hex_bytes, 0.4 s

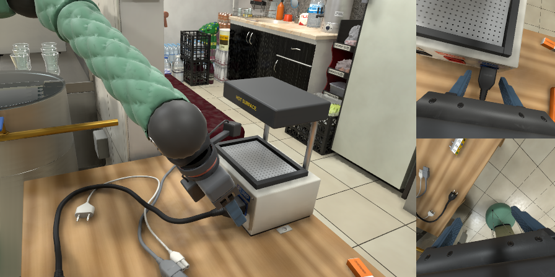R -265 150 141, 0 100 0, -23 0 -97, 110. L 59 382 484, 45 86 23, 45 0 -89, 62. Camera 435, 2 44 90, 100 -5 0

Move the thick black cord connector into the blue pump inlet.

8058047FE8008008010008358054BD7FF8008016FD
